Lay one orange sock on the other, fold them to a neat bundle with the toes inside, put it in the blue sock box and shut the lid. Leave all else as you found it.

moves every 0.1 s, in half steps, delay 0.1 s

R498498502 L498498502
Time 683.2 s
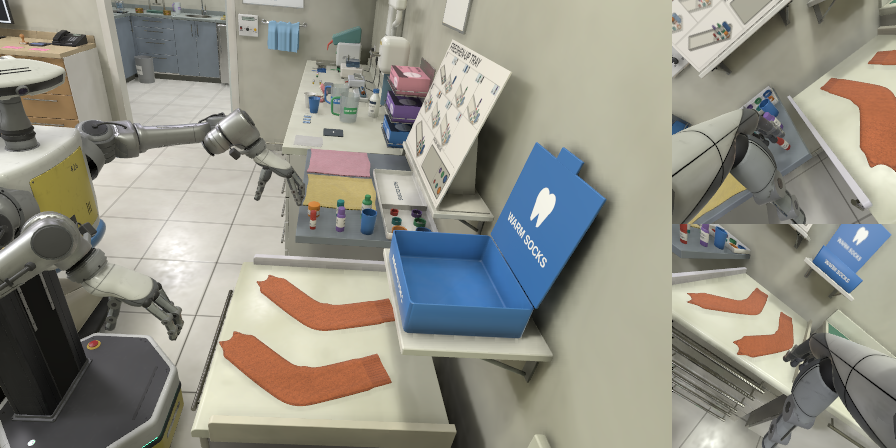C531 R419651389500600500600500501104t509490633i525612635m507613635r489613631e343625321 L467645510500600500400500499104t509510633i525388635m506387635r489387631e410624588

R498494502 L498496502
R498486502e502488500 L498486502e500490500
R498474502e502476500 L498474502e500478500
R496462501e502464500 L497462504e500464500
R496454501e504458501 L497454504e500460498
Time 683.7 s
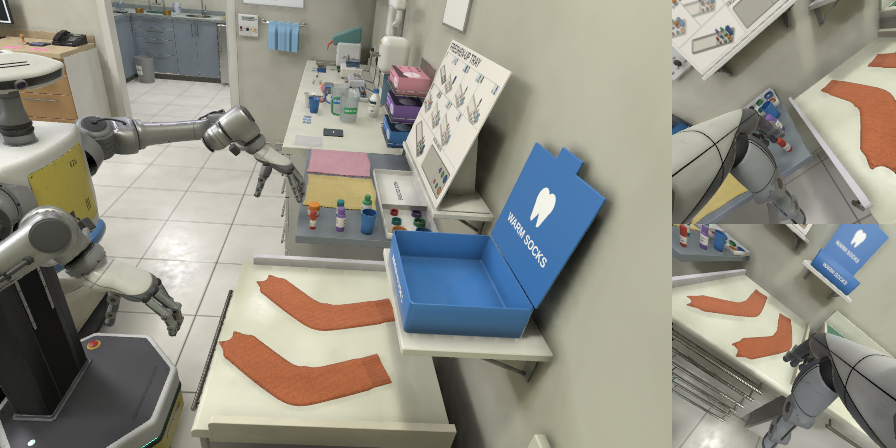C531 R418647389500600500600500502104t509490633i525612635m507613635r489613631e343620321 L467640510500600500400500499104t509510633i525388635m506387635r489387631e410619588

R498442502e504448501 L498442502e503450496
R498444502e504446501 L498444502e503450496
R498452502e502452500 L498452502e500456498
R498456502e502458500 L498456502e500458498
R498450502e504454501 L498452502e500454498
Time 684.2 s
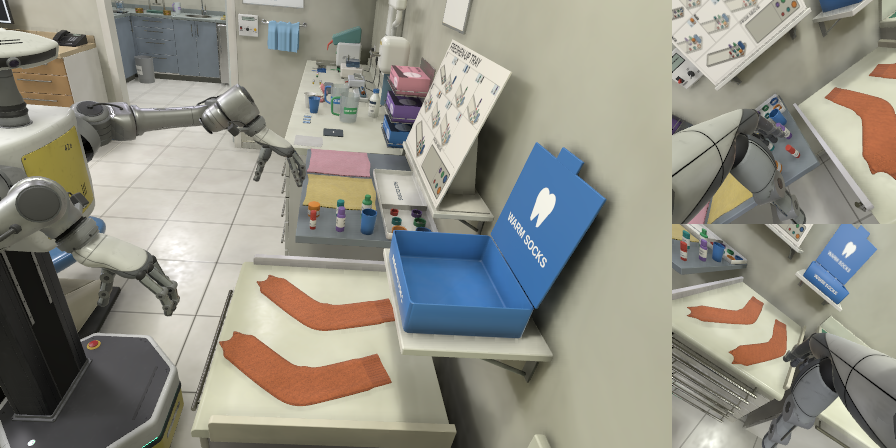C531 R419633389500600500600500501104t509490633i525612635m507613635r489613631e343608321 L467627510500600500400500499104t509510633i525388635m506387635r489387631e410607588

R498450502e502454500 L498452502e500454500
R498456502e502456500 L497456504e500458500
R498460502e502462500 L497460504e500462498
R498456502e502458500 L498456502e500460498
R498452502e502454500 L498452502e500456498
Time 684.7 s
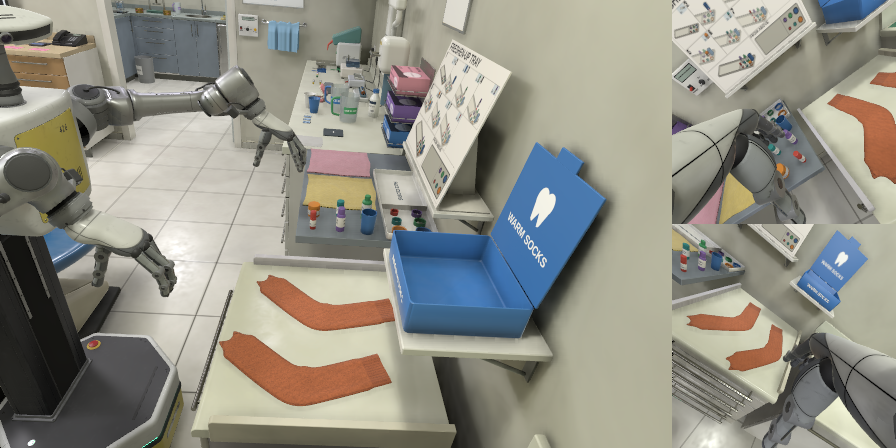C531 R419622389500600500600500502104t509490633i525612635m507613635r489613631e343596321 L467615510500600500400500499104t509510633i525388635m506387635r489387631e410595588

R496452501e502452500 L498452502e500454498
R496452501e502454500 L497452504e500454498
R498450502e504452501 L498450502e500454498
R498452502e504452501 L498452502e500456498
R498460502e502458500 L498460502e498458498
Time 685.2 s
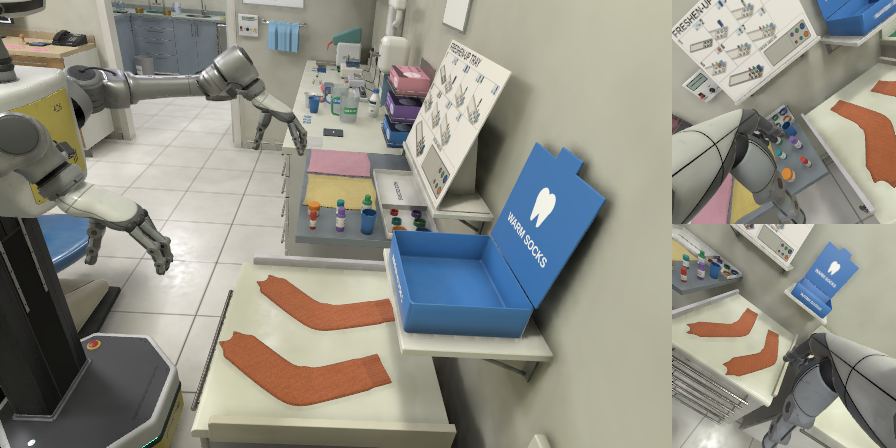C531 R419610389500600500600500501104t509490633i525612635m507613635r489613631e343584321 L468603510500600500400500499104t509510633i525388635m506387635r489387631e410583588

R498472502e502470500 L497474504e500472500
R496484501e502484500 L497486504e500486500
R496494501
R498496502
hold
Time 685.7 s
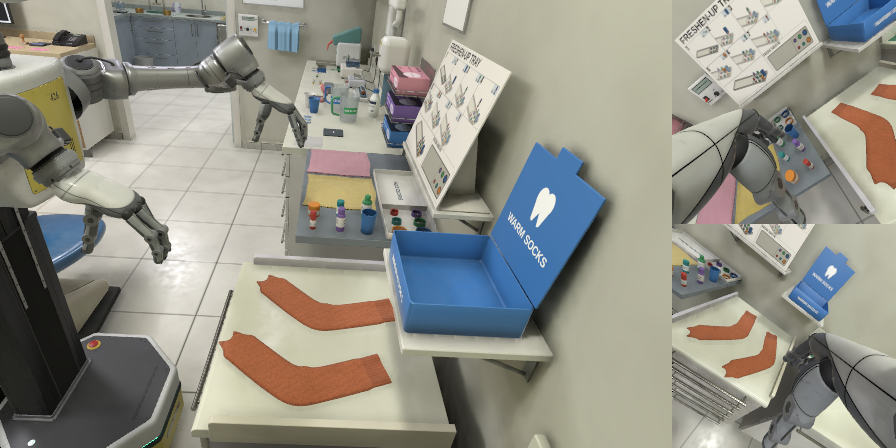C531 R419606389500600500600500502104t509490633i525612635m507613635r489613631e343580321 L468600510500600500400500499104t509510633i525388635m506387635r489387631e410579588

hold
hold
B501501496
B504503487
B509505475
B513508463
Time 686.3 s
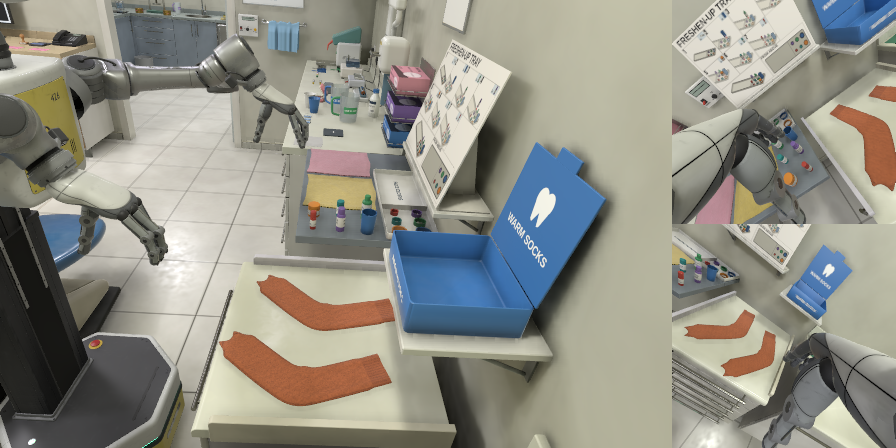C531 R417606386500600500600500498104t509490633i525612635m507613635r489613631e339580321 L470599505500600500400500502104t509510633i525388635m506387635r489387631e415579585

B517510452
B521512442
B524514434
B526515427
B527516422
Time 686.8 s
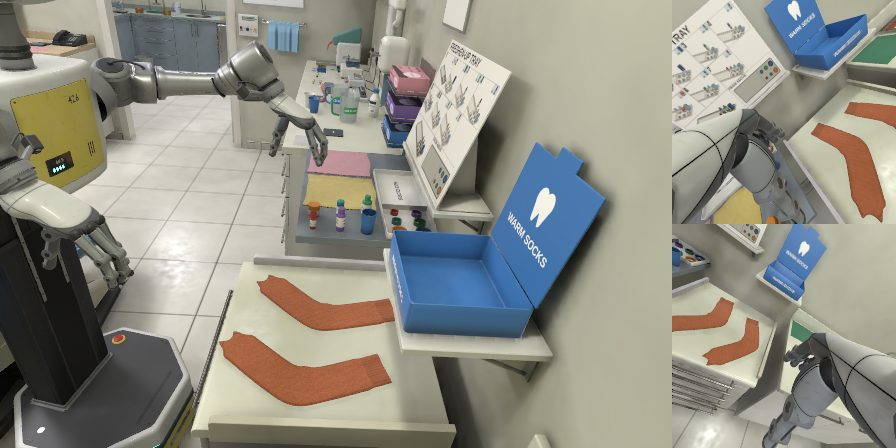C531 R407606371500600500597500477104t509490633i525612635m507613635r489613631e317580324 L484600476500600500403500523104t509510633i525388635m506387635r489387631e447579566

B528516420
B529516419
B529516420
B527516423
B525515429
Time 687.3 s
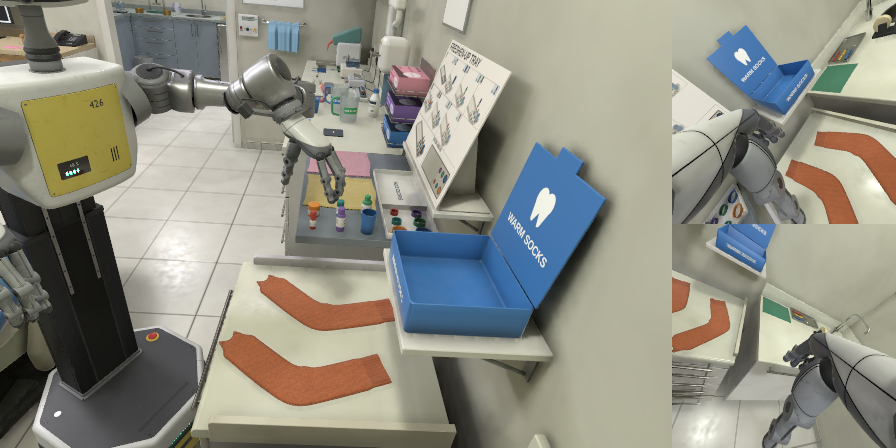C531 R388606354500600500587500450104t509490633i525612635m507613635r489613631e288580336 L492600433500600500413500550104t509510633i525388635m506387635r489387631e482579530

B523513436
B520511444
B516509453
B512507465
B508505477
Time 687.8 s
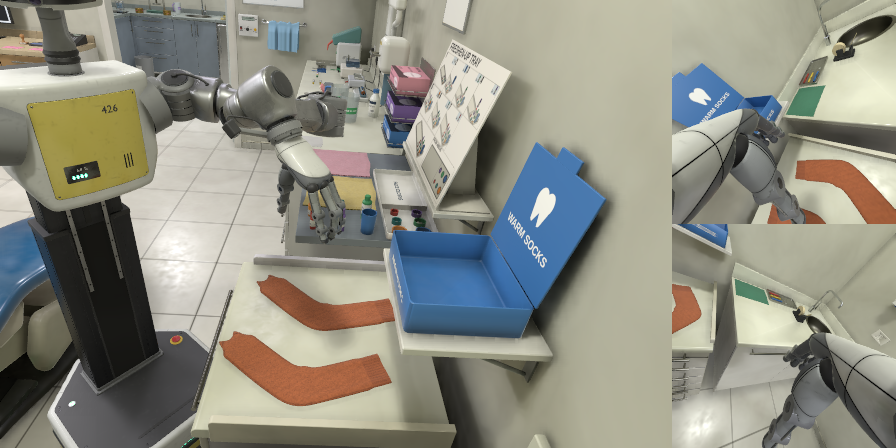C531 R373606347500600500576500435104t509490633i525612635m507613635r489613631e272580347 L490600404500600501424500566104t509510633i525388635m506387635r489387631e499579501

hold
hold
hold
hold
hold
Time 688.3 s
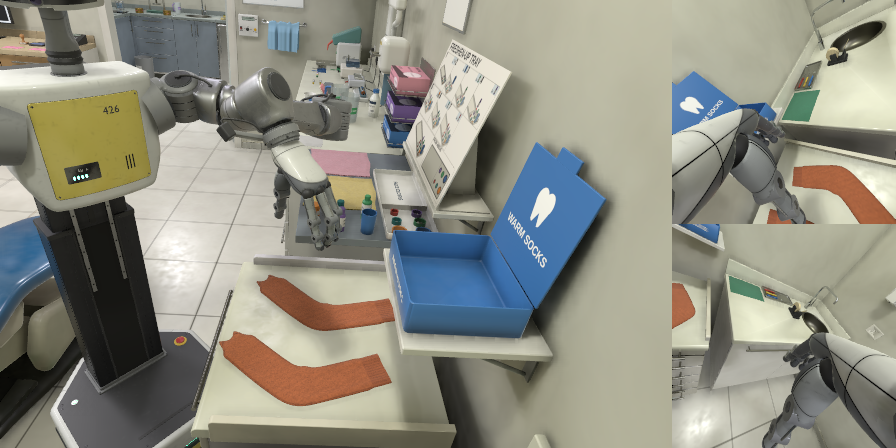C531 R371606346500600500574500433104t509490633i525612635m507613635r489613631e270580348 L490599402500600500426500567104t509510633i525388635m506387635r489387631e500579499

R518514513t500501500i500499500m500499500r500499500 L508516501500494498500t500499500i500501500m500501500r500501500
R536530525500498500500t501504501i500495501m500495500r500495500 L514532502498486498500t501495501i500505501m500505500r500505500
R557544536t501508501i500492501m500492500r500492500e572530460 L522552504499478496500t501492501i500508501m500508500r500508500
R571556545500496500500t502510500i500490500m500490500r500490500e596564450 L528564503499472494500t502490500i500510500m500511500r500510500
R581562551t502511500i500490500m500489500r500489500 L531572499499470494500t502490500i500510500m500511500r500511500
